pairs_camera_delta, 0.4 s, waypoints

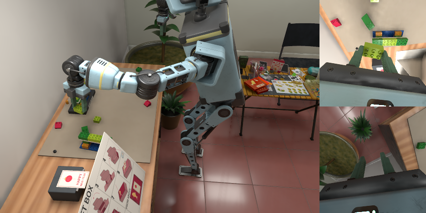R 22 -524 1682, -1 73 68, -37 63 -68, 39. L -366 4 1093, -8 82 57, 89 31 -33, 46. Base. Camera 963, 1 -73 -68

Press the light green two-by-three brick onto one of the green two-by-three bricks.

R: position x=+0 y=+0 z=+0 rotation rx=-0.2 ry=+0.1 rz=+0.0 | L: position x=+4 y=+78 z=+11 rotation rx=+0.3 ry=-7.8 rz=-7.0 grip=-10 | base forward=+0 left=+0 turn_left=+0.0
